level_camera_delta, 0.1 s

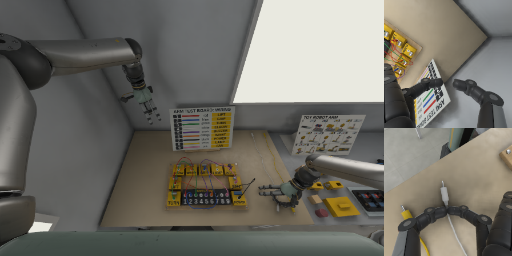R 469 798 150, -32 89 -33, -85 -11 52, 0, tips 0 -10 130, 23 102 129, 0 6 132, -23 102 129. L -239 464 525, 1 100 0, -57 0 82, 16, tips 0 18 129, 23 -103 129, 0 -16 131, -23 -103 129. Base. Head 0 49. Camera 804, 0 75 66, 100 0 0

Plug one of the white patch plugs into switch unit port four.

R500483503500500500501t500506496i500499501m500489493r500499501 L500500500500500500499t500501500i500500500m500500500r500500500 B500500500 E501500
